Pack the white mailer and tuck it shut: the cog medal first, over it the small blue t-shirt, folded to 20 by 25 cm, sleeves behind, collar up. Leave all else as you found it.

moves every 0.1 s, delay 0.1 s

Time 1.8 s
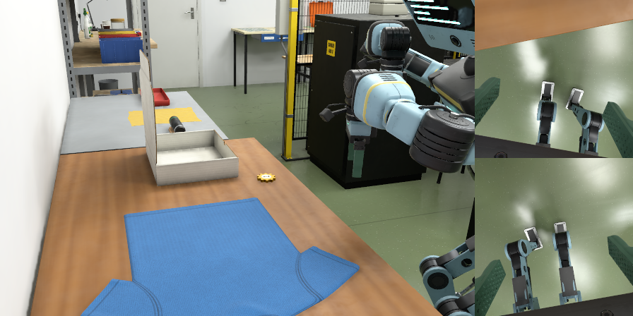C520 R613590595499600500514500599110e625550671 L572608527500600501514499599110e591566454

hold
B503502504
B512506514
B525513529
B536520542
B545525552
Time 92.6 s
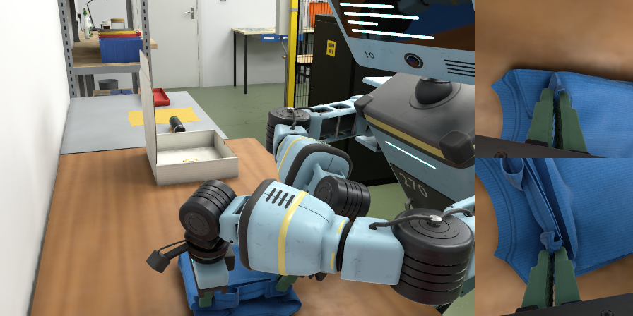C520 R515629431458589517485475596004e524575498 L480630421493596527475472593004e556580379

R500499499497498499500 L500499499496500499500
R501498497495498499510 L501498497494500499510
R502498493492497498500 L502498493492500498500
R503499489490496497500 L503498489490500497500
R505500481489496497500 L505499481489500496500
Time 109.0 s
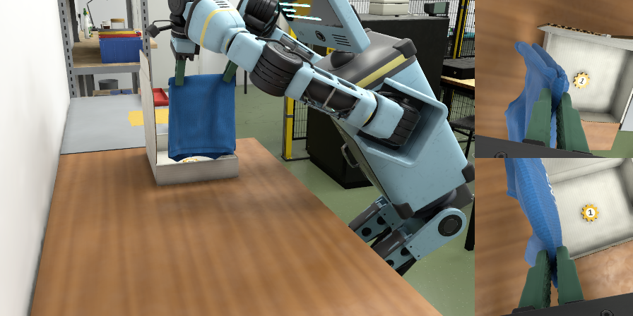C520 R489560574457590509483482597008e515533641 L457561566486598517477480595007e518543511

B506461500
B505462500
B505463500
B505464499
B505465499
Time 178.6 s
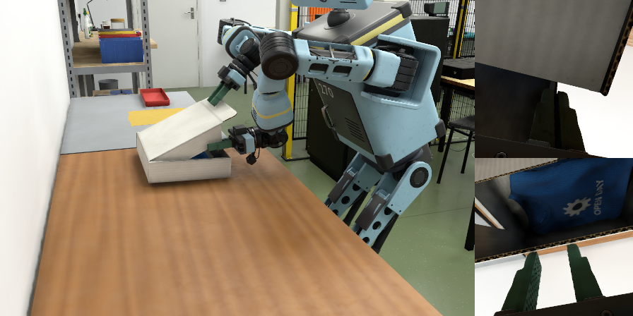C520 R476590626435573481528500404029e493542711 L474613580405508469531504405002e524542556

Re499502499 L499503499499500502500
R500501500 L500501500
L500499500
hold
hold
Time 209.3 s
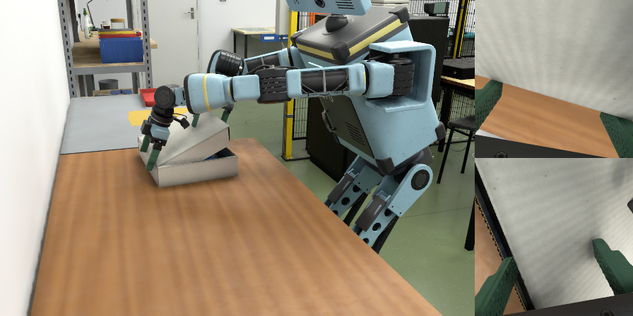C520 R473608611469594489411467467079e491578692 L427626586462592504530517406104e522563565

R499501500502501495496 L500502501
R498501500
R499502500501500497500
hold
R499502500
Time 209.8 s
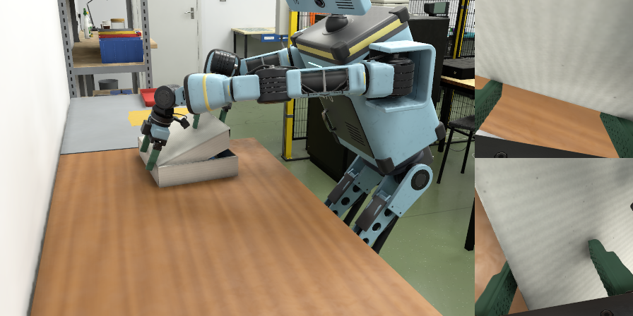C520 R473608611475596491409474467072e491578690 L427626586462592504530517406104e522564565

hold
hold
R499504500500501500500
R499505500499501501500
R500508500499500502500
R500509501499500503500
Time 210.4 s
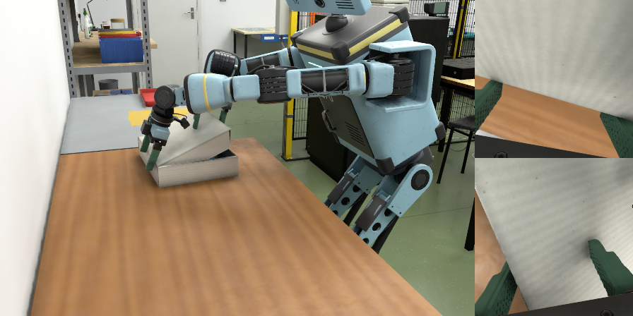C520 R473609611475596491409473467072e491578690 L427626586462592504530517406104e522563565

R500510501499500503500
R500510500498500504500
R500510500498500504500
R500510500499500503500
R500510500499500503500
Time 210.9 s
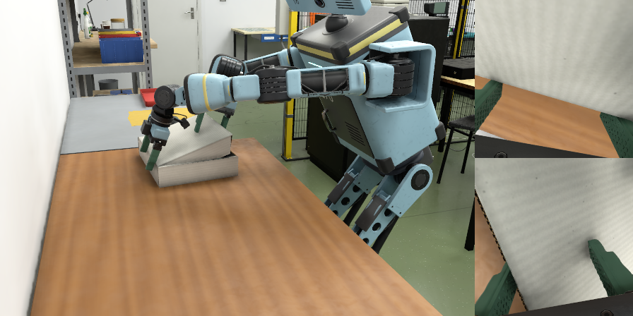C520 R474613612468594488412466468072e492581693 L427626586462592504530517406104e522563565

R500510500498500504500
R499508500
R499506500499500502500
hold
hold
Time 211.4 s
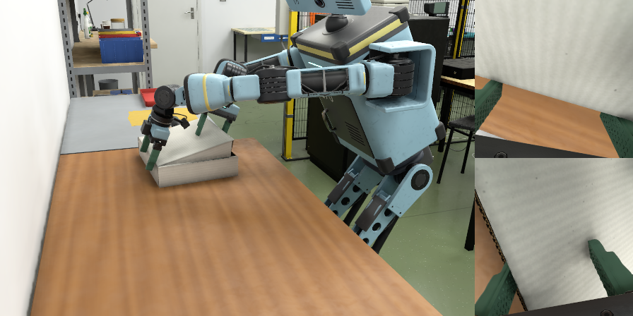C520 R474616612462591486414459469072e493583695 L427626586462592504530517406104e522564565

hold
R499502500501500498500
R499501500502500496500
R499501500502500494500
R499502500503501492500
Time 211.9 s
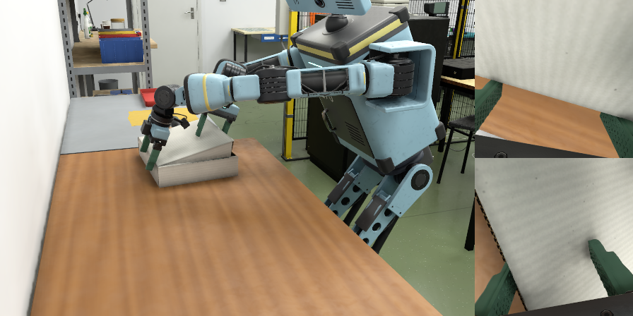C520 R475616612465593487413462468072e493583694 L427626586462592504530517406104e522564565

R500502500504501491500
R500502500503500491504
R501502501503500491500
R502502501503501491506
R502502501503501492500
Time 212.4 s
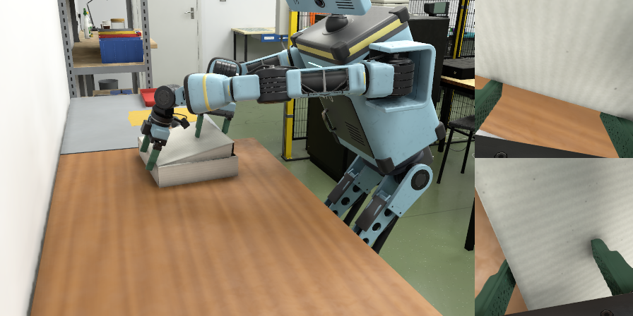C520 R476616612479597493408478467083e492582692 L427626586462592504530517406104e522563565

R503502501503500493505
R504503502503500493500
R504503502502500494505
R504503502502500495500
R504503502502500496505
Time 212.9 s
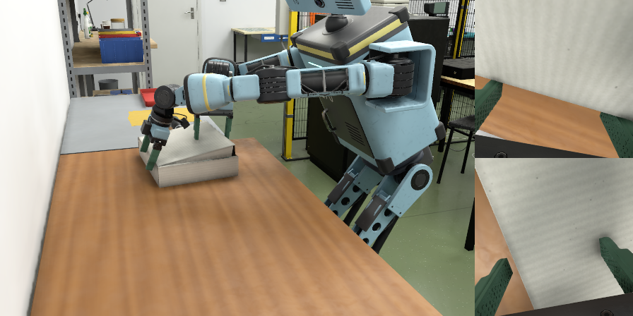C520 R477617613490599496406490466094e492582689 L427626586462592504530517406104e522563565

R504504501
R504505501501500498505
R504506502
R504506502501500498500
R503507501
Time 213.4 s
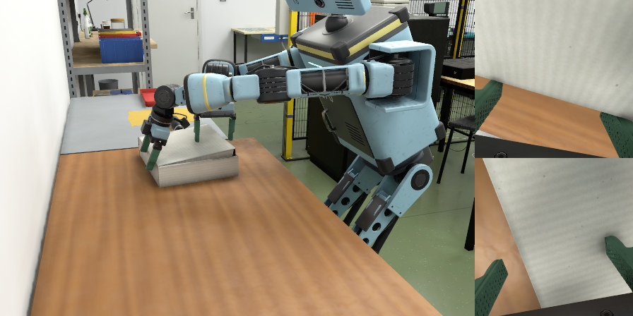C520 R479619614494600498406493466104e492583689 L427626586462592504530517406104e522563565

R502507500500500499500
R502508500
R501507501
R501506501
R500505500500500500500
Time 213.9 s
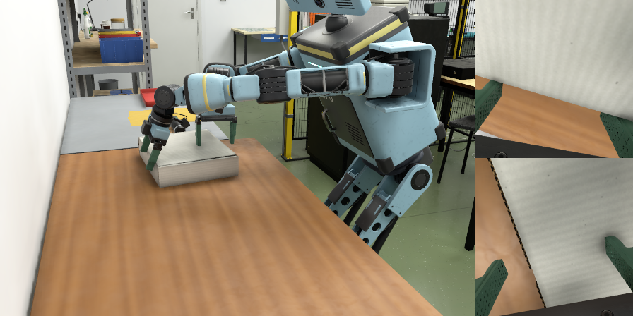C520 R480622614494600498406494466104e493585690 L427626586462592504530517406104e522563565

hold
R500502500500500500503
hold
hold
R500501500501500499500
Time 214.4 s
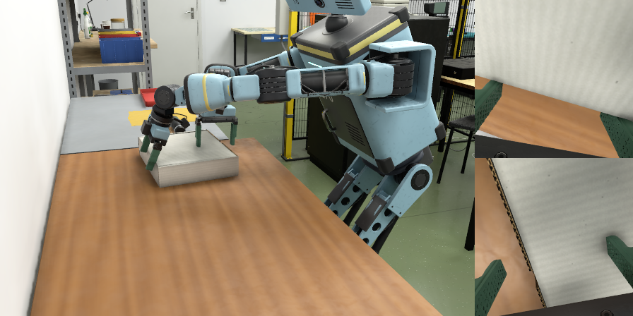C520 R480623614493600498406493466107e493585690 L427626586462592504530517406104e522563565

hold
hold
R500495500 L500495499501499501500
R501487500 L501488498500498501500
R502479500e494482502 L504478495500498501500
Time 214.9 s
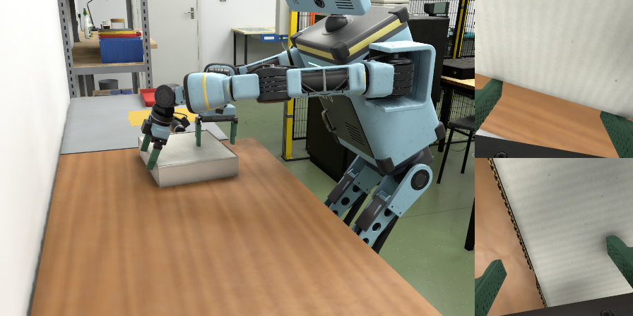C520 R480621614494600498406494466107e493585690 L427624586462592504531517407104e522563564

R503475502e492473504 L507472493499497502500
R504475504499500501500e493473507 L510471490
R505477506e495476509 L513473488499499501500
R506481508500500501500e497482509 L516477486498500501500
R506483509500500501500e498482510 L518478485498500501500e510473472
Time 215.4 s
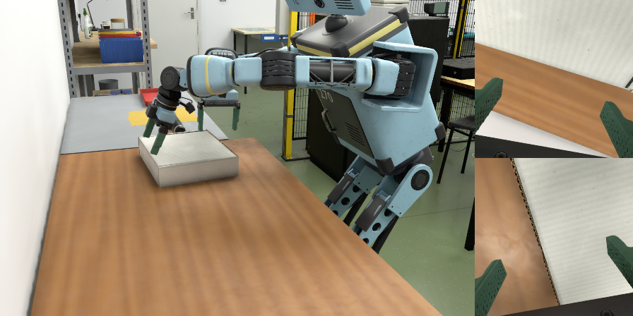C520 R482609616493600497406492466107e490573692 L432610581459591501534516407104e523551550

R506485509499500501500e498481512 L521480485498500500500
R506485510499500501500e499485512 L521481485498499500500
R507486511500500501500e500491511 L522483484
R507487511500500501500e500486511 L522483483499500501500
R507487511500500502500e500481513 L523485483498500501500
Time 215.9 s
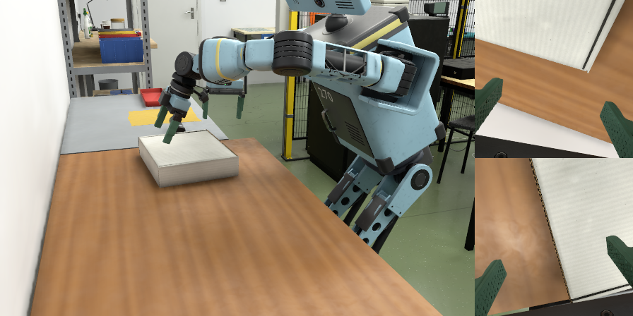C520 R486601621490599496406490466107e489565698 L443599573457590497534514407104e530538536

R508487511e500484512 L524486484498500500500
R509487511499500501500e501489511 L525486484498500500500
R508487511499500501500e502487511 L525488484498500500500
R508486510e503480510 L525487484497500500500
R509488510500500501500 L526489484497500499500
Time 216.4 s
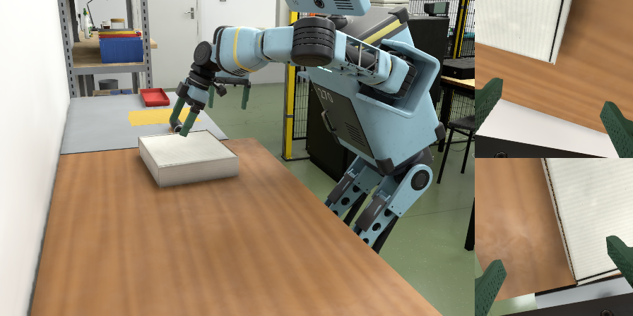C520 R490593627487599495407486466107e490557704 L456592564455589494534510406104e540529523

R509489510 L526489484498500499500
R509490510500500501500e503485510 L525491485498500499500
R508490508e508458514 L522491487e510497491
R507492508499500501500e513446515 L520493490499500500500e516493489
R505492508e514456513 L519493490499500500500
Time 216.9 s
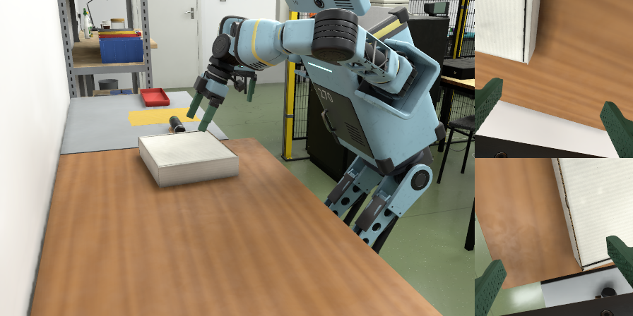C520 R495588632485599495407484466107e492545710 L469586556456589490534506406104e550525513

R507494509e513468510 L522495489498500500500
R508492509499500501500e515467510 L525493487498499500500e520501484
R510492510e516469510 L528494486498500499500e521508481
R510491510500500502500e516473509 L529493485498500500500e523506481
R510492510e515477509 L529496486498500500500e523506483
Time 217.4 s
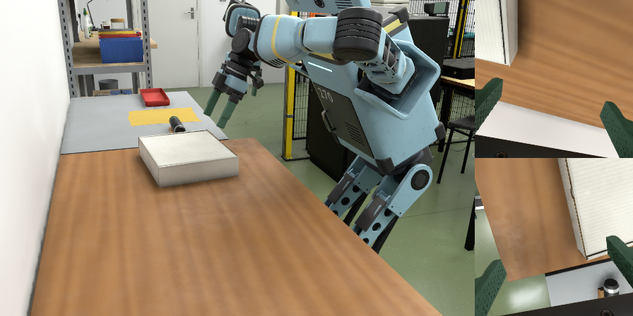C520 R499584637483598494408482467107e500525717 L482583549455589487534503406104e561523505

R510493510499500501500e515480509 L527497487498500500500e522511483
R507495508e513484508 L522498489498500499500e517511486
R506497506e510488505 L517499491
R503499503 L509500496
hold
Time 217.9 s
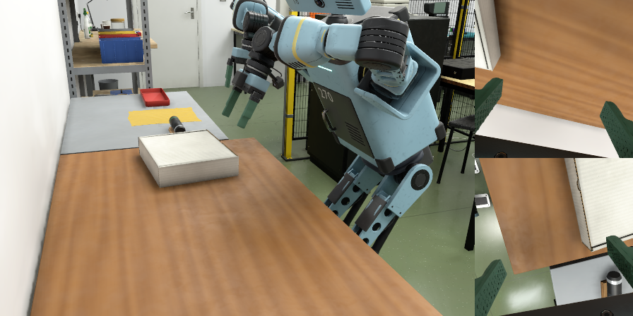C520 R504581641481598493408480467107e508515721 L494581543455588484534501406104e571527497

L500501500
hold
hold
hold
hold
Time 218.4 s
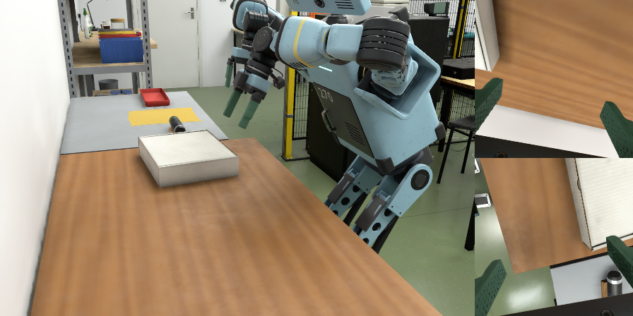C520 R504581641481598493408480467107e508515721 L494581543456588484534500406104e572528496

hold
hold
hold
hold
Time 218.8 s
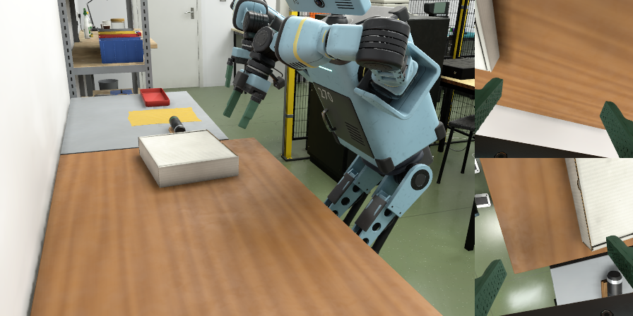C520 R504581641481598493408480467107e508515721 L494581543456588484534500406104e572528496

hold
hold
hold
hold
hold
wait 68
done
